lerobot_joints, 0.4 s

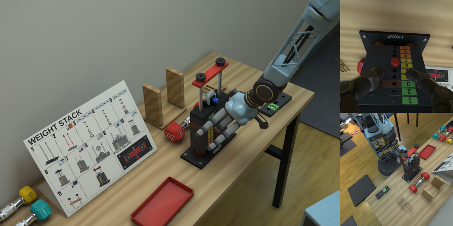R joints -2 25 10 134 -16 -12 -85, 645 150 160, 50 22 -83, -37 93 3, 42, tips 0 -37 176, 30 123 158, 0 29 178, -30 123 158. Torso joints 530. Camera -252 825 1186, 67 -35 -66, -49 -87 -4
{"j1.pos": -2.0, "j2.pos": 25.0, "j3.pos": 10.3, "j4.pos": 134.3, "j5.pos": -15.6, "j6.pos": -12.0, "j7.pos": -84.8, "grip.pos": 28, "thumb_x.pos": 0.0, "thumb_y.pos": -37.0, "thumb_z.pos": 176.2, "index_x.pos": 30.3, "index_y.pos": 123.4, "index_z.pos": 158.3, "middle_x.pos": 0.0, "middle_y.pos": 28.6, "middle_z.pos": 177.9, "ring_x.pos": -30.3, "ring_y.pos": 123.3, "ring_z.pos": 158.3, "t1.pos": 530.3}

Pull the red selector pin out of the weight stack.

{"j1.pos": -3.0, "j2.pos": 26.5, "j3.pos": 9.2, "j4.pos": 133.8, "j5.pos": -15.2, "j6.pos": -13.1, "j7.pos": -85.2, "grip.pos": 25, "thumb_x.pos": 0.0, "thumb_y.pos": -33.3, "thumb_z.pos": 176.1, "index_x.pos": 30.3, "index_y.pos": 124.8, "index_z.pos": 156.8, "middle_x.pos": 0.0, "middle_y.pos": 28.6, "middle_z.pos": 178.7, "ring_x.pos": -30.3, "ring_y.pos": 124.8, "ring_z.pos": 156.8, "t1.pos": 530.3}
